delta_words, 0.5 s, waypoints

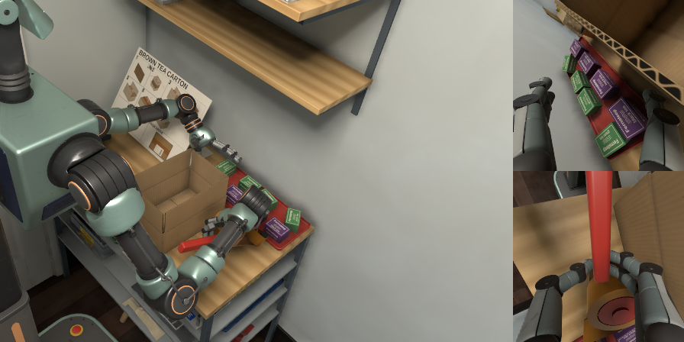R 45 1086 872, -40 91 12, -49 -32 81, 15, tips 0 -14 143, 12 19 146, -12 18 147. L 45 1054 1161, 61 64 -47, -75 66 -6, 126, tips 0 75 145, 12 -74 147, -12 -74 147. Base. Camera 1178, 11 67 74, 99 -16 0

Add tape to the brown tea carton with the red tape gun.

R right 13 up 43 away 8 tipaway 4 cw 10 tipleft 18 close 15t500526486i500475488m500473487 L right 0i500500500m500500500 B500500500
